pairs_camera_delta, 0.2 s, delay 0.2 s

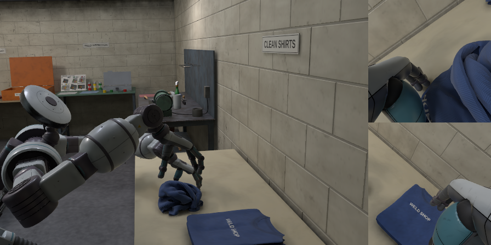R -16 181 1306, 3 98 22, 94 -10 33, 119, tips 21 -14 152, 30 130 154, 6 130 155. L 14 350 1871, 3 98 21, -99 6 -12, 104, tips 21 4 153, 29 -120 155, 6 -120 154. Base. Camera 774, -3 -98 -22

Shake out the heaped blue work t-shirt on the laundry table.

R: position x=+0 y=+0 z=+0 | L: position x=+1 y=+12 z=+3 thumb thumb_x=+0 thumb_y=+0 thumb_z=+0 index index_x=+0 index_y=+0 index_z=+0 middle middle_x=+0 middle_y=+0 middle_z=+0
